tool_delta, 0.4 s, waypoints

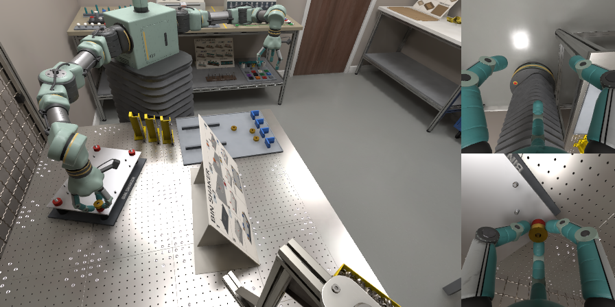R -370 679 466, 1 100 1, 23 1 -97, 27, tips 0 -21 146, 19 10 146, -18 12 147. L 245 588 1341, 1 100 0, 66 0 -75, 94, tips 0 55 146, 47 -27 147, -47 -27 147. Base. Camera 767, 4 69 72, 100 -6 0

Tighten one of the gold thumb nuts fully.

R500499500500500501507t500497500i503502500m496501500 L500500500500500500499i501500500m500500499 B500500500
